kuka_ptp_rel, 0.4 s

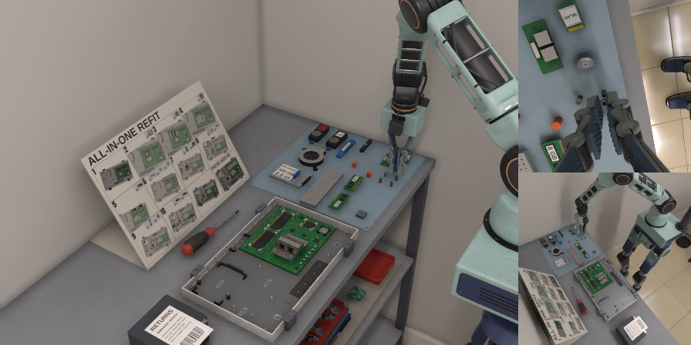R joints 17 51 -28 103 37 36 20, 419 -304 49, 0 -1 -100, -100 -5 0, 8. Torso joints 442. Base. Camera -115 1019 1077, 48 -64 -60, -81 -58 -3

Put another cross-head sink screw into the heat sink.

PTP_REL {A1 -2.38, A2 -6.57, A3 4.99, A4 4.40, A5 -8.47, A6 -2.03, A7 -16.50}
GRIP(0.1)
